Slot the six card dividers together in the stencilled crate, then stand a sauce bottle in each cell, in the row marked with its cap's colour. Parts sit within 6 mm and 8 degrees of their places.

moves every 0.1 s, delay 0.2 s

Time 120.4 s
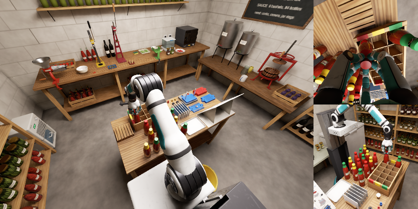C544 R449690422501600500570499571020t500482646i517495646m511515646r489515646l483495646e488566350

Rr500501500
Rt500500499m500500499
R501501499t500500499i500500499m500500499r500500499l500500499
Rt500498499i502499499m502502499r499502499l498499499
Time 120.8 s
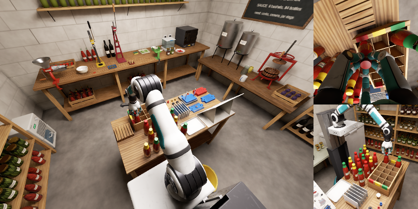C544 R449693423501600501570499571024t500480647i519494647m511517647r488516647l480494647e487568351

Rt500495500i505498500m503504500r497504500l495498500
R501498499t500494500i505498500m504504500r497505500l495498500
R501495500t500497501i503499501m502502501r498502501
R502488500t500497500i503498500m502502500r498503500l497499500
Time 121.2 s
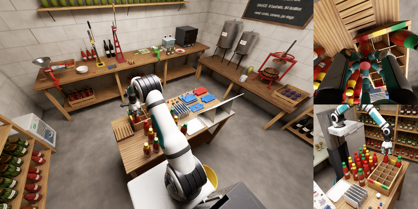C544 R449693422501600501570499571033t500476646i523493646m514520646r486520646l476493647e487568351

R502481499r499501500
R503473497t500498500i502499500r499501500
R504470495
R510475488
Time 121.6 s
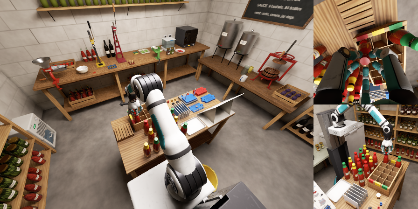C544 R450686422501600501570499571038t500473646i526492646m516522646r484522646l474492647e489564349

R517484480501500501500
R524493470
R529498462501500501500
R532500458501500502500
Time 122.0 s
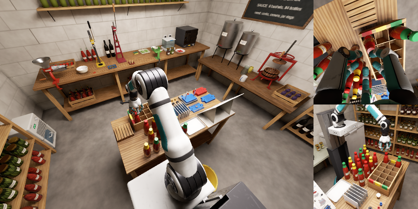C544 R456679414500600502570499571038t500472646i526492646m516522646r484522646l474492647e494554342

R533500458
R533500458501500501500
R532501458501500501500
R532501457501500502500
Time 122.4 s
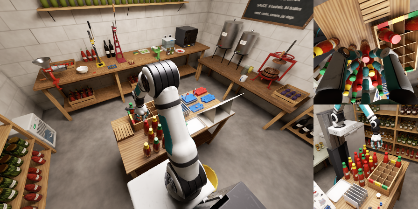C544 R469680397498600504570499571038t500472646i526492646m516522646r484522646l474492647e501543331

R533501458
R533501458500500501500
R532501458501500501500
R531501460501500501500
